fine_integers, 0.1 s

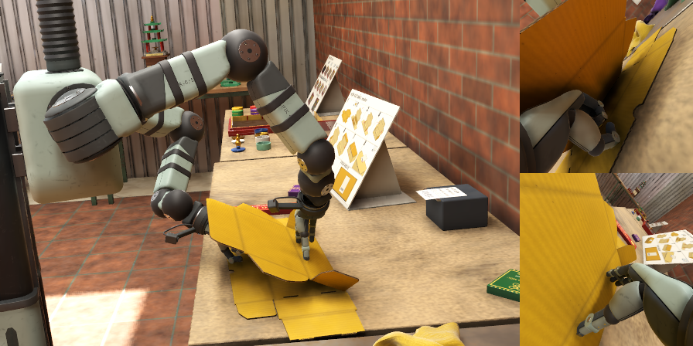R 483 -68 39, -5 1 -100, 24 97 -1, 81, tips 13 -10 103, 19 90 104, 3 90 105, -11 90 102. L 369 -15 11, 35 -28 -89, -69 56 -45, 0, tips 14 -27 89, 17 -28 64, 5 -36 62, -9 -34 56. Base. Camera 56 -1273 537, 26 93 -25, 95 -29 -7
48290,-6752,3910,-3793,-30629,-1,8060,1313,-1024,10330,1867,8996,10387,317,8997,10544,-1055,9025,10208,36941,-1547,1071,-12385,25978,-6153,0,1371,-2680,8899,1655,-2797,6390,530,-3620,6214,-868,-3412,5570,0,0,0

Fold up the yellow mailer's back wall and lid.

47272,-6658,2663,-3927,-30381,-31,7214,3418,1229,10516,2040,7430,10766,324,8977,10548,-1056,8988,10219,37304,-1501,-49,-12299,25843,-6294,33,1410,-2449,9012,1653,-2798,6399,459,-3628,6242,-868,-3412,5579,9,-2,-1
